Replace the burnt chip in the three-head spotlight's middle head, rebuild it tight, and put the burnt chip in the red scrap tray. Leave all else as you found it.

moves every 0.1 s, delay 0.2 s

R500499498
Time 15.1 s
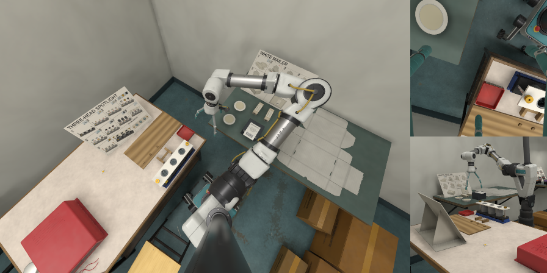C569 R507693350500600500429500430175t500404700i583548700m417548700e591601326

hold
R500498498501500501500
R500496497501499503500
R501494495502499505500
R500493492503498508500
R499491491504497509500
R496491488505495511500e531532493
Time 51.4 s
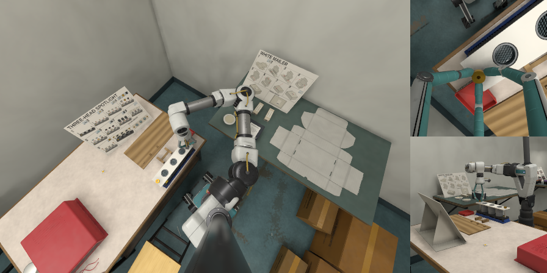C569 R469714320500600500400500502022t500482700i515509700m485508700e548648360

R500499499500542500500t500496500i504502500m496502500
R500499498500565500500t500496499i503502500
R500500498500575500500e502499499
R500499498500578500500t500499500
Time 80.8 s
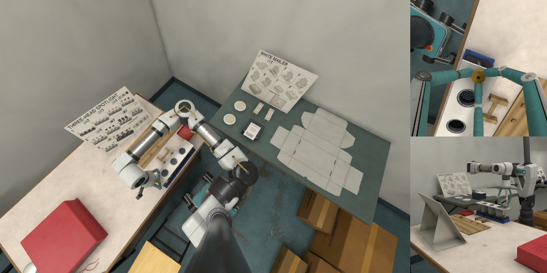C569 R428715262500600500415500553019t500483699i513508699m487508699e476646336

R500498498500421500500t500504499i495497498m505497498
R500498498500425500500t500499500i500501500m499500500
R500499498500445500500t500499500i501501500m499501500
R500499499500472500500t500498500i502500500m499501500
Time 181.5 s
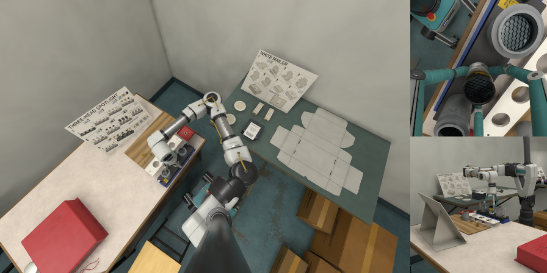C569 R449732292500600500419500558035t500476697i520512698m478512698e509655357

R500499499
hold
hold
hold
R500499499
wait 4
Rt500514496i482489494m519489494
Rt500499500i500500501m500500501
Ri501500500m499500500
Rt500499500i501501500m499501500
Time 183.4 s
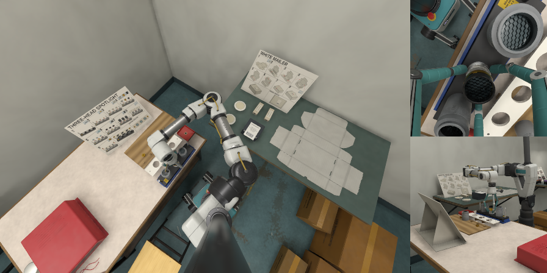C569 R449732291500600500419500558054t500466698i529517698m471516699e509655357

hold
Rm499500500
hold
Rt500499500
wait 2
R500489499
R500478499
R500461499
R499450501t500497500i504502500m497502500
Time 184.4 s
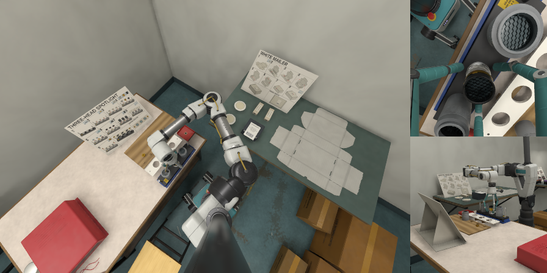C569 R449731291500600500419500558059t500463699i531518699m469518699e509654356

R494447509t500496500i504503500m496502500
R487451520
R477466537500501500500
R468482552e512493503
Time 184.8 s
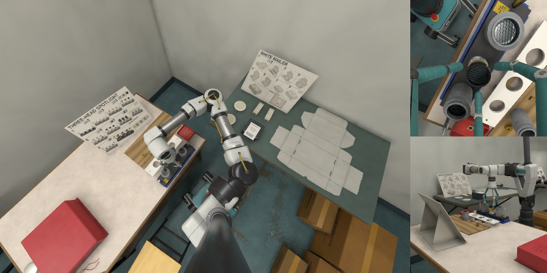C569 R448716293500600500419500558066t500460699i534520699m466519699e510647357

R462496562500502500500
R459505567
R459512568
R460516567501501500500
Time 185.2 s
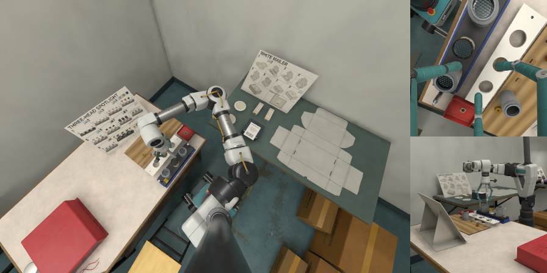C569 R439710308500600499419500559068t500460699i534520699m465520699e513645357

R462521563501502500500
R466523556
R474524542
R482522529
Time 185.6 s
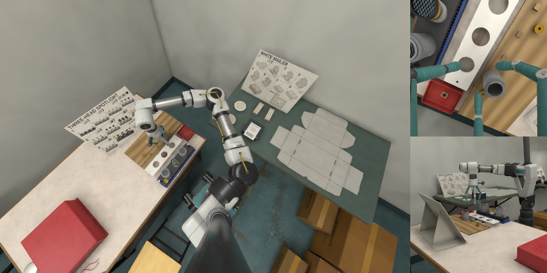C569 R427716329501600499420501560068t500460699i534520699m465520699e510649356

R491516515
hold
hold
hold
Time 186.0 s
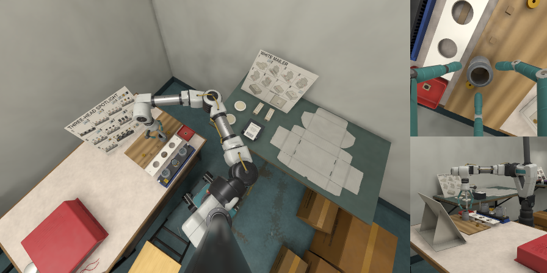C569 R421722338501600499421501561068t500460699i534520699m465520699e508652356

hold
R500507500
R500516501
R500521501
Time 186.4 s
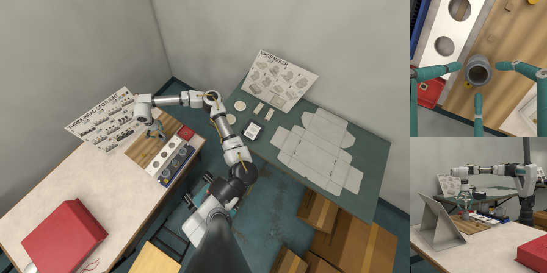C569 R421723339500600500421500561068t500460699i534520699m465520699e508652356

R500520500
R500513499
hold
R501502499
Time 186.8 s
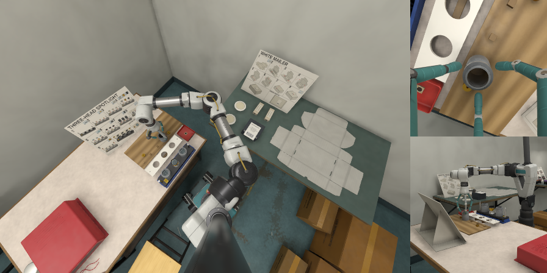C569 R421729340500600500421501561068t500460699i534520699m465520699e508655356

Rt500502500i498499500m502499500
Rt500504500i496498500m504498500
hold
Rt500504500i496498500m504498500
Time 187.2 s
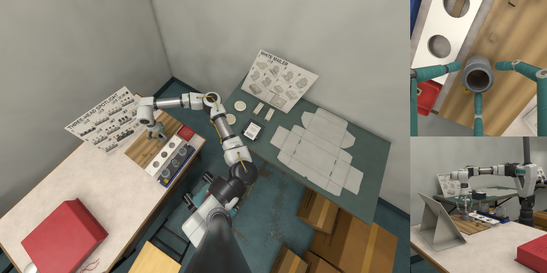C569 R421730340500600500421500561066t500461699i534520699m466519699e508655356

Rt500504500i497497500m504498500
Rt500504500i497497500m504498500
Rt500504500i497498500m504498500
Rt500499500i496498500m504498500
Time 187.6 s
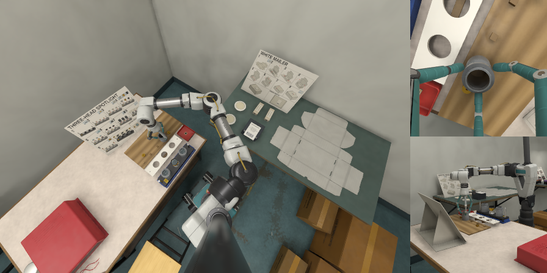C569 R421730340500600500421500561055t500466699i529517699m471517699e508655356

Rt500504499i495497499m505497499
Rt500512497i485491496m515491496
Rt500520495i476486492m524486492
Rt500521495i474485492m526485492
hold
Rm526485492
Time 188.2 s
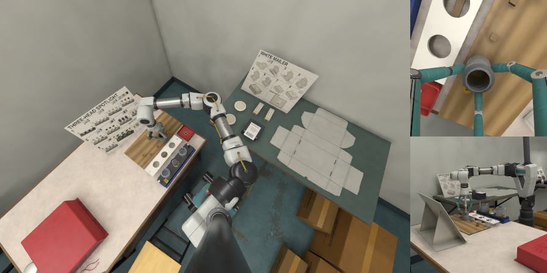C569 R421730340500600500421500561049t500469698i527515699m473515699e508655356

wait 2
R500489498
R500477497500498500500
R503460492500493500500e503480501
R508448484500486500500e505474501
R516443472500481500500
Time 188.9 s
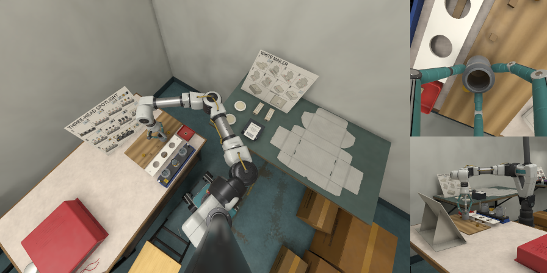C569 R421725339500600500420500559049t500469698i527515699m473515699e509653356

R523444460500477500500
R529450450500475500500
R533456444500475500500
R535463440500475499500
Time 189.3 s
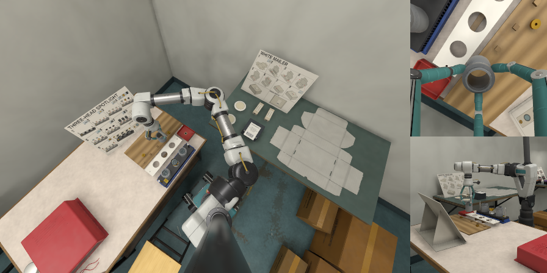C569 R427709329499600500408500540049t500469698i527515699m473515699e511645357

R537469437500475499500
R538476435500475499500e501488499
R538483434500475499500e497490498
R536495438500476499500e494496498
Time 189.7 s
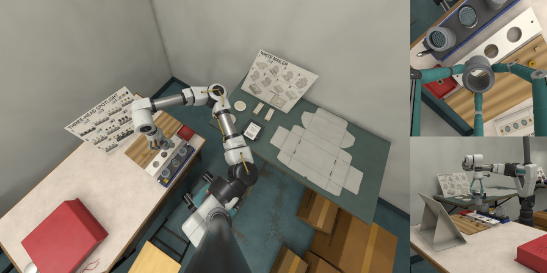C569 R438699311499600500401499514049t500469698i527515699m473515699e512640356

R532507445500478499500e491504498
R522517462499484499500e495509500
R513521478e498513501
R505517491
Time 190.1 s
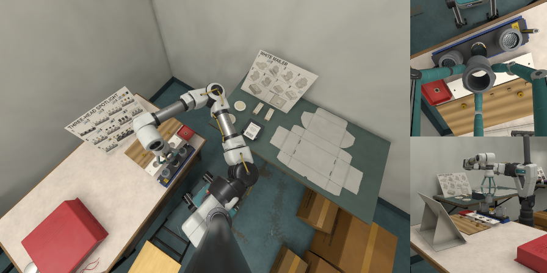C569 R448699294500600501400500490049t500469698i527515699m473515699e509639356

R502510496
hold
hold
hold
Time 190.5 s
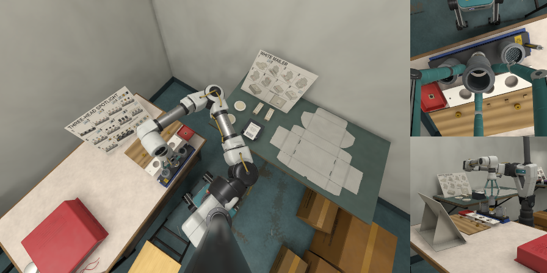C569 R449704292500600500401500487049t500469698i527515699m473515699e509642356

hold
R500501499t500518496i474486492m526486491
R499503499
R499505499
R499506499
R500506498
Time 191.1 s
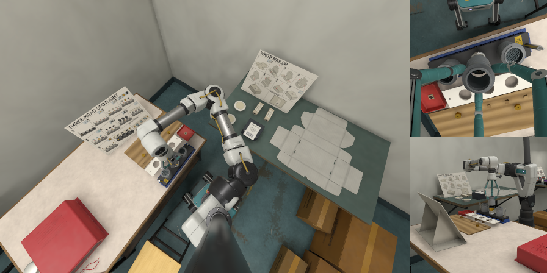C569 R449705292500600500401500487049t500469698i527516699m473515699e509642356

R500507498
R500507498
R500506499
R500504499
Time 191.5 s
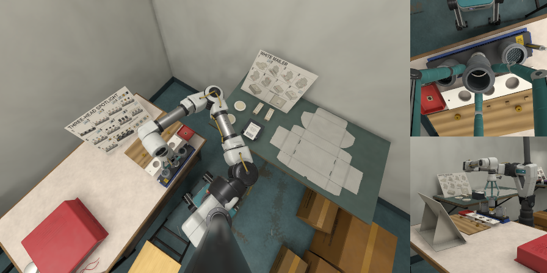C569 R449707292500600500401500487049t500469698i527516699m473515699e509644356

hold
hold
hold
hold
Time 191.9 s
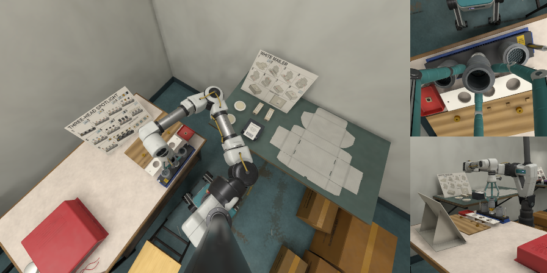C569 R449709292500600500401500487049t500469698i527516699m473515699e509645356

R501506498
R501513497
R501521497
R500524498
R500524498
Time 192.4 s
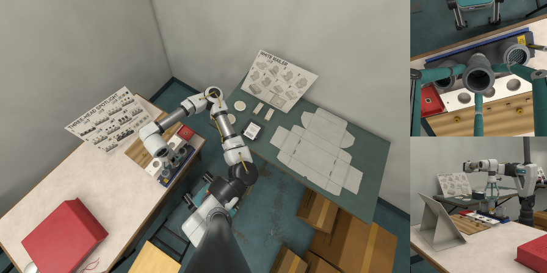C569 R449711292500600500401500487049t500469698i527516699m473515699e509646356

R500521499
R500517499
R500513499
hold
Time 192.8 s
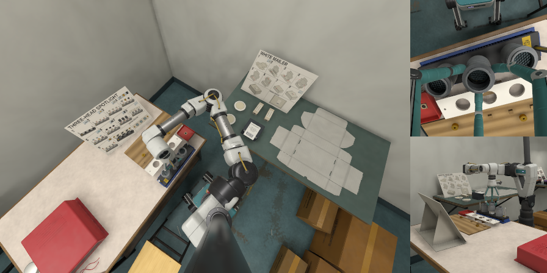C569 R449719292500600500401500487049t500469698i527516699m473515699e509651357

R500503498
hold
hold
hold
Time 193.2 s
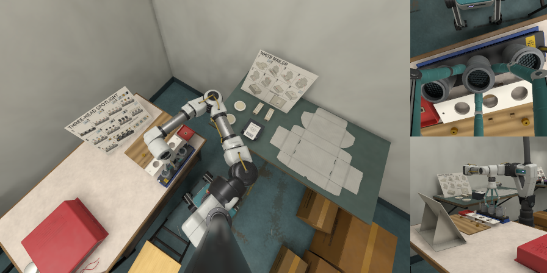C569 R449722292500600500401500487049t500469698i527516699m473515699e509652357

R500499498500523500500
R500499498500546500500e503497501
R499499498500566500500
R499499498500575500500
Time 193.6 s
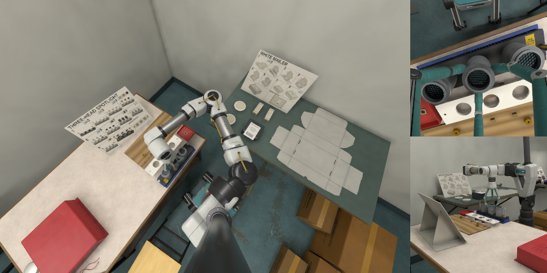C569 R449722291500600500400500504049t500469698i527515699m473516699e509652356

R499499498500578500500
R499499498500579500500e502498501
R499499498500578500500
R499499499500578500500
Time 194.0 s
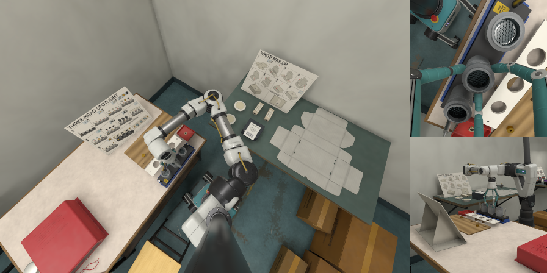C569 R449721291500600500434500575049t500469698i527515699m473515699e509651356

R499499499500579500500
R499499499500579500500e504498501
R499499499500579500500
R499499499500579500500
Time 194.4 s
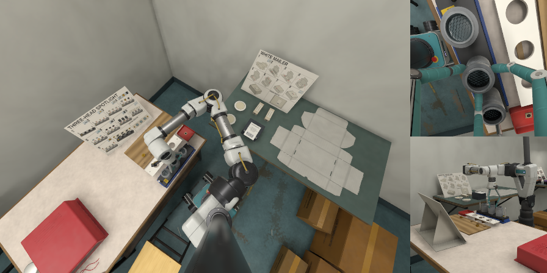C569 R449721291500600500512500599049t500469698i527516699m473515699e509650356

R499499499500579500500
R499499499500579500500e503497501
R499499499500579500500
R499499499500579500500
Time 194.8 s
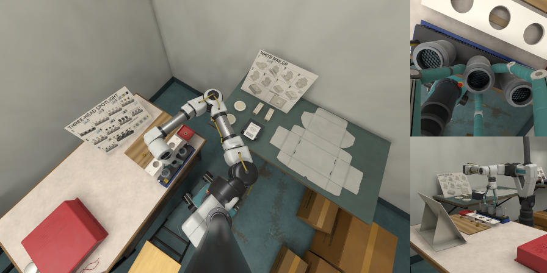C569 R449722291500600500582500558049t500469698i527516699m473516699e509650356

R499499499500579500500
R499499500500579500500e503497500
R499499500500579500500
R500499500500579500500
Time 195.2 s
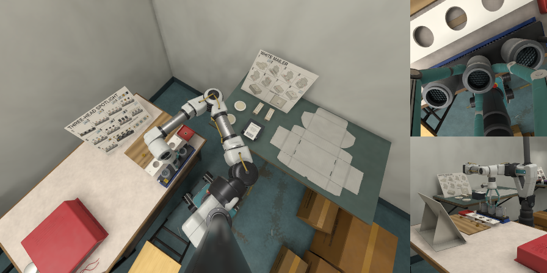C569 R449721291500600499597500477049t500469698i527516699m473516699e509648356

R500499499500579500500
R500499499500579500500e504497501
R500499499500578500500
R500499499500578500500t500513498i480489494m520488494
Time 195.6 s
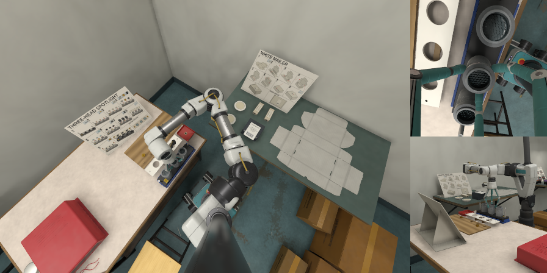C569 R449722291500600500548500412049t500469698i527516699m474516699e509648356

R500499499500579500500t500504499i493496498m507496498
R500499499500575500500t500499500i500501500m499500500e502495500
R500499499500556499500i501501500m499501500
R500499498500529500500t500498500i501501500m498501500
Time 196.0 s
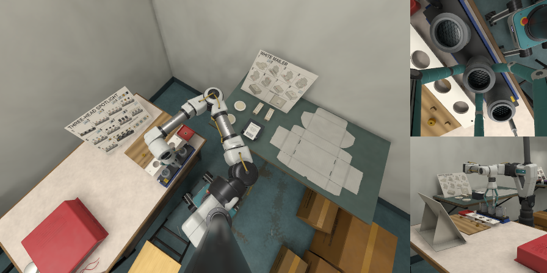C569 R449722292500600500467500405052t500468699i529516699m473517699e509647356

R500499498500491500500t500498500i501501500m498501500
R500499498500458500500t500495500i504503500m495502500
R500499499500436500500t500494500m495502500
R500499499500426500500
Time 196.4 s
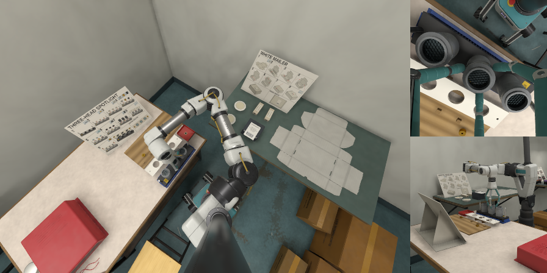C569 R449722291500600500458500409058t500465699i531518699m470519699e509646356

R500499499500423500500t500498501e503504501
R500499498500422500500
R500499498501422500500
R500499498501422500500m499500500
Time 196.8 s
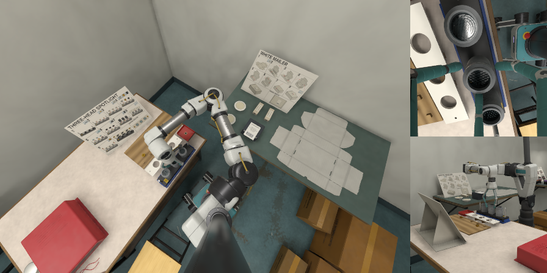C569 R449722292500600499535499407065t500461699i534520699m467520699e509647357

R499499499500422500500
R500499499500422500500e503502501
R500499499500422500500
R500499499500422501500
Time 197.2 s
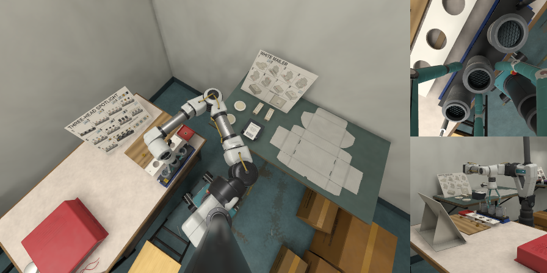C569 R449722292500600500593500464066t500461700i534520699m466520699e509649356

R500499499500421501500
R500499499500421500500
R500499499500421500500e502502501
R500499498500422500500
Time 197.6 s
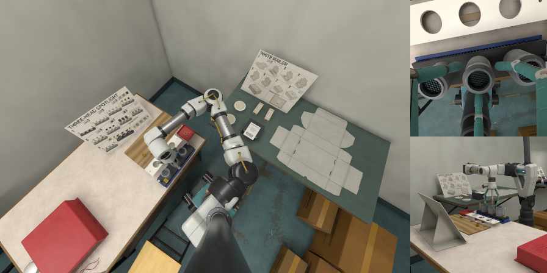C569 R449722292500600500589500545066t500461700i534520699m466520699e509650357

R500499498500422500500
R500499498500422500500
R500499498500422500500e503502501
R500499499500422500500
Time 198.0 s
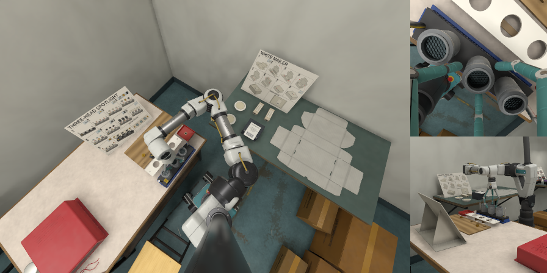C569 R449721291500600500527500596066t500461700i534520699m466520699e509650356

R500499499500421500500
R500500499500421500500
R500499499500421500500
R500499499500422500500e503502501
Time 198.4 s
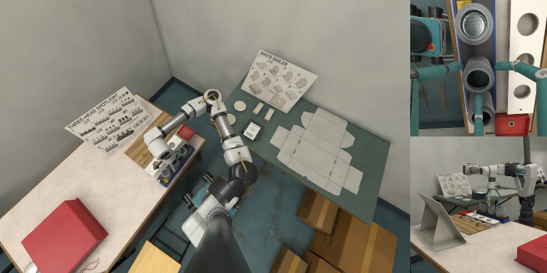C569 R449722292500600500446500584066t500461700i534520699m466520699e509651357

R500499499500422500500
R500499498500422500500t500503500i498499500m502499500
R500499498500422500500t500505500i496498500m504498500
R500499498500425500500t500505500e503501502
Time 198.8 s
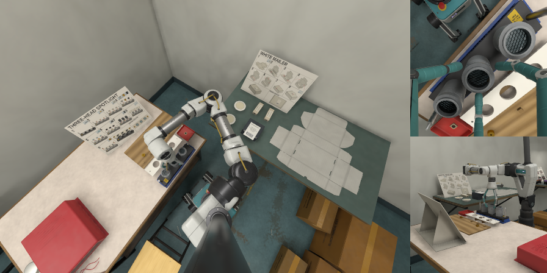C569 R449722292500600500401500516065t500461700i534520699m466520699e509652357

R500499499500445500500t500505500i496498500m504498500
R500499499500467500500t500505500i496498500m504497500
Rt500501500i496498500
Ri496497500m504497500
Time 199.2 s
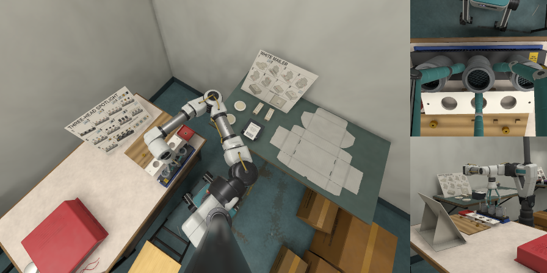C569 R449722292500600500412500452054t500467700i529517699m471517699e509651357

Rt500505499
Rt500514497i487491497m514493497
R500499499500504500500t500522495i477486493m523488493
R500499498500524500500t500523494i474484491m526486491
R500499498500546500500i474483491
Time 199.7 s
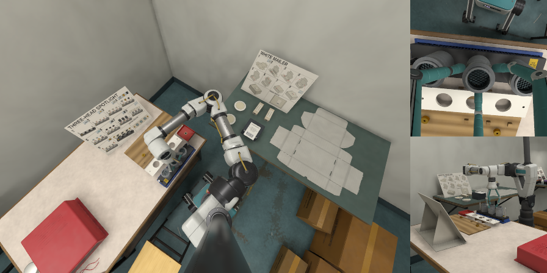C569 R449722292500600500414500449051t500468699i528517700m473515699e509651356

R500499498501565500500t500521494m524485492
R499499498501574500500
R499499498500577500500e502497500
R499499498500578500500
